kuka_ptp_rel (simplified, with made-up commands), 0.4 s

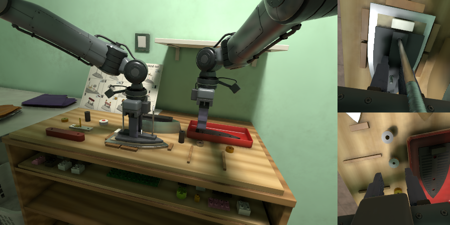R joints 1 14 -15 81 -50 -72 -27, 376 -203 105, 0 -1 -100, 100 2 0, 42. L joints 8 6 -49 69 -25 -68 -17, 317 16 55, 1 1 -100, 100 2 1, 22. Torso joints 730. Base. Camera -204 -221 321, 92 22 -31, 25 -97 7

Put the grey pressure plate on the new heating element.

R: PTP_REL {A1 -0.02, A2 0.00, A3 0.05, A4 0.04, A5 -0.06, A6 -0.03, A7 0.01}
L: PTP_REL {A1 0.47, A2 -0.28, A3 -0.49, A4 -1.45, A5 0.56, A6 0.88, A7 -0.22}
L: GRIP(33.6)
